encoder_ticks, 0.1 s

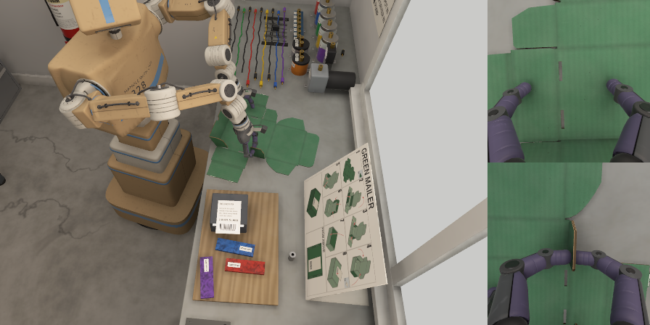R joints 113 -5 -121 59 -62 14 -112, 569 -95 34, 34 0 -94, 0 -100 0, 0, tips 0 -4 126, 0 11 126. L joints 114 1 -113 89 -67 -4 -91, 491 79 18, 40 1 -92, 1 -100 0, 101, tips 0 59 145, 0 -59 146. Torso joints 364. Base. Camera 738 -817 1101, -15 52 -84, 95 30 2
3332,1994,667,2718,1346,2211,768,0,0,-4,126,0,11,126,3342,2056,758,3063,1286,2003,1016,101,0,59,145,0,-59,146,364,0,0,2048

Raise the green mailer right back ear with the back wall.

3330,1990,664,2709,1347,2215,764,0,0,5,122,0,-5,117,3327,2051,747,3053,1293,2003,1006,98,0,57,146,0,-56,146,363,0,0,2048
